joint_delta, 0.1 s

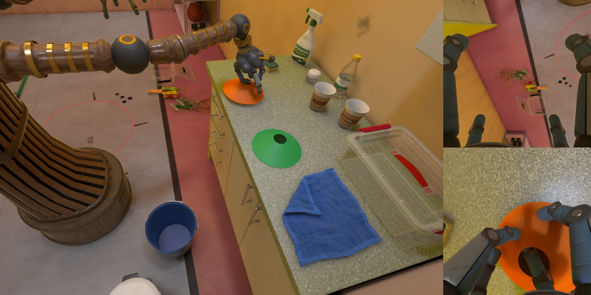R joints 8 87 -84 32 72 -70 -151, 1041 -140 965, 40 -3 -92, -92 5 -40, 0, tips 0 -6 178, 58 0 179, 0 13 180, -58 0 179. L joints -35 104 79 126 -98 -95 -67, 535 425 1100, 18 -7 -98, -89 -44 -14, 195, tips 0 110 179, 110 0 179, 0 -110 179, -110 0 179. Torso joints 267. Camera 569 -954 1607, 24 58 -78, 95 -30 7

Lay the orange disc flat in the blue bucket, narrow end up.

R539520482584503488547500t500503498i500500500m500492496r500500500 L500499499501500499499500
